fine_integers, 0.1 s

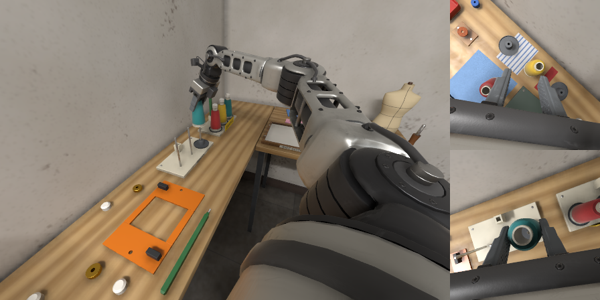R 589 -520 981, 49 6 -87, 13 -99 0, 44. L 366 356 1003, 33 33 -88, 70 -71 0, 42. Base. Head -52 36. Camera 94 -69 1242, 50 -64 -59, -79 -62 0
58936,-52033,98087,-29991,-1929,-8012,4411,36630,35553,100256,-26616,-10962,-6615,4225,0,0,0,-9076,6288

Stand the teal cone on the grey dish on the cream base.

58892,-52053,93615,-29988,-1936,-8010,3669,36629,35559,100256,-26615,-10964,-6616,4225,0,-2,-3,-9072,6289
